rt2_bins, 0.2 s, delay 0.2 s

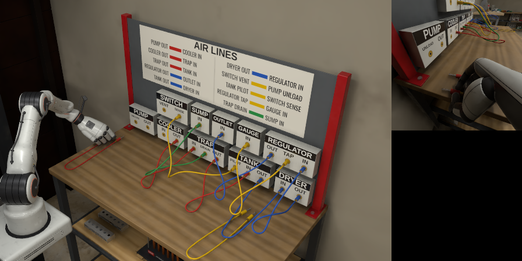R 732 273 -2, 55 1 -84, 2 -100 0, 0, tips 25 51 154, 26 79 156, 9 62 96, -14 58 85, -30 57 77. Base. Camera -508 -1279 1251, 67 52 -53, 62 -79 0

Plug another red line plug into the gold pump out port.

0 128 128 142 128 128 128 255 128 127 128 127 129 128 128 128 127 128 128 128 128 128 127 128 128 128
